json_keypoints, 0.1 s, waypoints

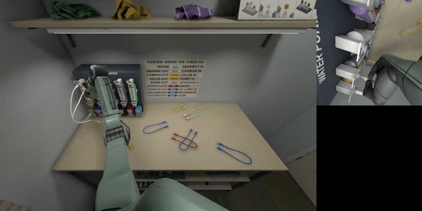R 775 -405 339, 98 9 -18, -18 1 -98, 0, tips 23 42 128, 25 67 131, 8 54 75, -14 52 67. Base. Head -63 43. Camera 67 -73 758, 33 -66 -68, -89 -45 0
{"arm": {"points": [657.5, -415.7, 360.2, 776.8, -405.0, 348.6, 773.2, -404.8, 328.9], "thumb": [23.4, 41.9, 127.6], "index": [24.5, 67.3, 130.5], "middle": [8.1, 54.2, 75.1], "ring": [-13.5, 52.4, 66.7]}, "base": [0.0, 0.0, 0.000], "head": [-1.108, 0.749]}

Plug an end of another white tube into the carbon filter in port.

{"arm": {"points": [657.5, -416.1, 361.5, 776.8, -406.3, 348.9, 773.1, -406.2, 329.3], "thumb": [25.7, 64.0, 114.6], "index": [29.0, 47.3, 117.5], "middle": [8.1, 54.2, 75.2]}, "base": [0.3, 0.0, 0.000], "head": [-1.105, 0.749]}
